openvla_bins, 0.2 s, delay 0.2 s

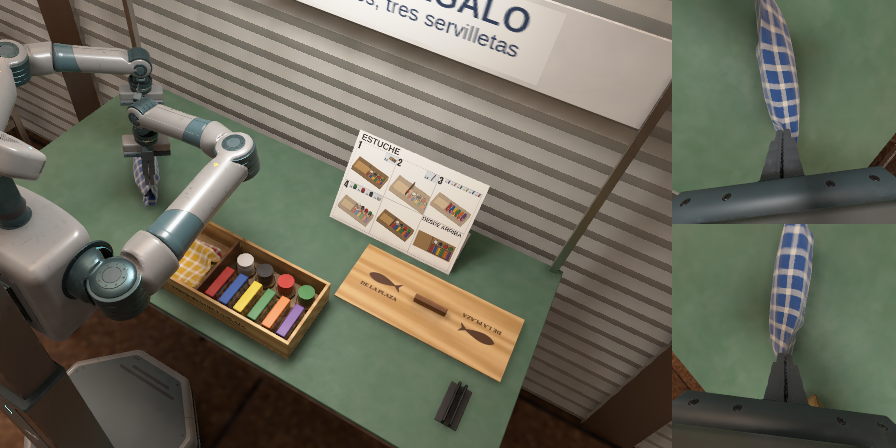R -573 -135 1732, -19 65 74, 95 -8 32, 2. L -636 -312 1872, -19 65 74, -95 8 -32, 1. Base. Camera 1390, 8 -64 -77

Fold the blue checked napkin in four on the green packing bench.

135 132 136 127 127 129 6 135 132 136 126 127 129 5 128 128 128
